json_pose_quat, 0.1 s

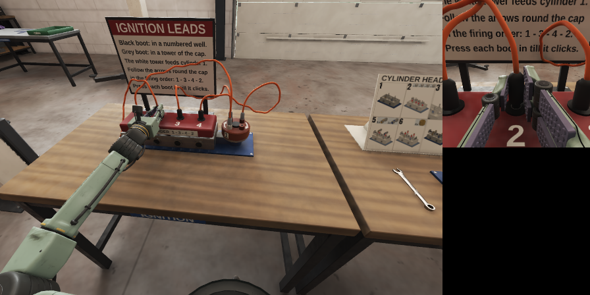R 856 337 142, 100 0 -1, 0 -100 0, 18. Base. Camera 239 9 499, 76 8 -65, 11 -99 0
{"arm": {"position": [0.856, 0.337, 0.142], "rotation": [0.000, -0.712, 0.000, -0.702], "gripper": 0.018}, "base": [0.000, 0.000, 0.000]}

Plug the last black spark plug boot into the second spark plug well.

{"arm": {"position": [0.857, 0.337, 0.132], "rotation": [0.000, -0.718, 0.000, -0.696], "gripper": 0.000}}
